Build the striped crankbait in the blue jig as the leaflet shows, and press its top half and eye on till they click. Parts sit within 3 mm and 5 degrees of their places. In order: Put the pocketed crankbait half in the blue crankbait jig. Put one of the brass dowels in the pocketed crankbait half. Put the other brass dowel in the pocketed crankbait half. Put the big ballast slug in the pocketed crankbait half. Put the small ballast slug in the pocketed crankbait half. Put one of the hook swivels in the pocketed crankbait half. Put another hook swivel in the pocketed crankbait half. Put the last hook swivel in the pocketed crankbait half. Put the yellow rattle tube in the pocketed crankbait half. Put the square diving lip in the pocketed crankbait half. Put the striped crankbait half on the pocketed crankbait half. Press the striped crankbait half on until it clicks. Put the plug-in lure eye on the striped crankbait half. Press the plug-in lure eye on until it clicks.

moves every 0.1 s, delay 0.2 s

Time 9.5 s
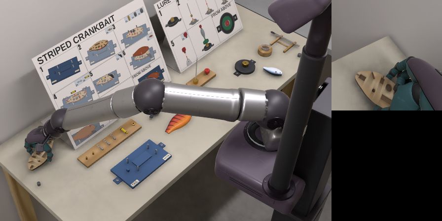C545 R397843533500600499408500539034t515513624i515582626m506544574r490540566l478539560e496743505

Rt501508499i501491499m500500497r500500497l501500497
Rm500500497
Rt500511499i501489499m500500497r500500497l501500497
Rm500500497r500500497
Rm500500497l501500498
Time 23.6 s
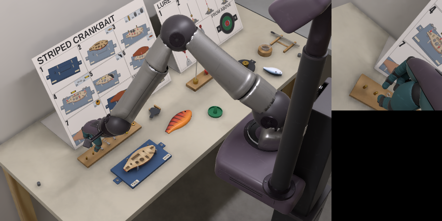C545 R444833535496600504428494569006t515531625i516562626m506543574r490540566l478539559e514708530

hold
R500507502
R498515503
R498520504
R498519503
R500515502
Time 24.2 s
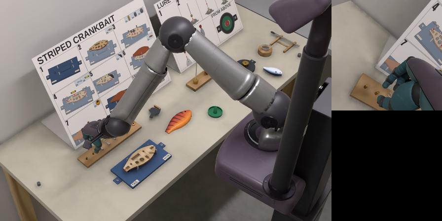C545 R443836536496600504428494569006t515531625i516562626m506543575r490540566l478539559e512711531

R500510501
R501506500
hold
hold
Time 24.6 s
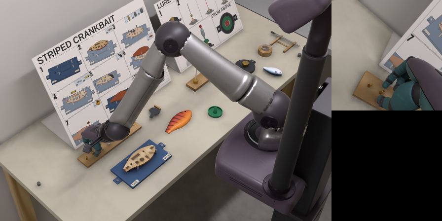C545 R443841536496600504428494569006t515531625i516562626m506543575r490540566l478539559e510715531

hold
Rt500507500i500494500
hold
Rt500507499i500493499
Rt500507499i501493499
Rt501506500
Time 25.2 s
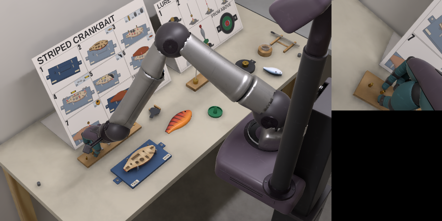C545 R443840536496600504428494569000t515536625i516557626m506543575r490540566l478539559e510715531

Rt501504499i501497499
Rt501508497i501493497m500500498r500501498l501500498
Rt501509496i501492497m500500497r500500497
Rt501511497i501491497m500500497r500500497l501501497
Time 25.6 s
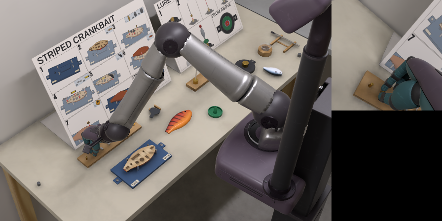C545 R442840536496600504428494569000t515537625i516555626m506543574r490540566l478539559e510715531

Rt501510497i502491497m500500497r500500497
Ri502490497m500500497r500500497l501500498
R502498501m500500497r500500497l500500498
R502495501
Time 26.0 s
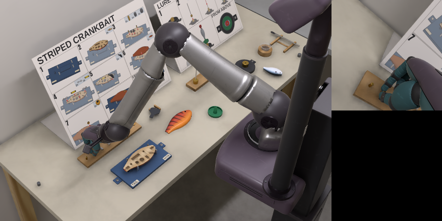C545 R442841536496600504428494569000t515539625i517554626m506543571r490540562l479540556e510715531

R502491501t501508498i501492497m500500497r500501497l500500498
R502487500t501505499i500494498m500500497l500501498
R508481500i500495498m500501498r500502499l500501499
R518475500m500501500r499501501l500500501
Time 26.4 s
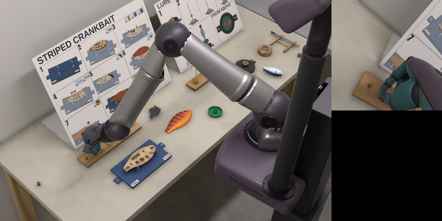C545 R443839536496600504428494569000t515538625i517554626m506543567r490541559l479540554e511713531

R535473500t501506498m500500501
R554477499
R569484499
R577491499
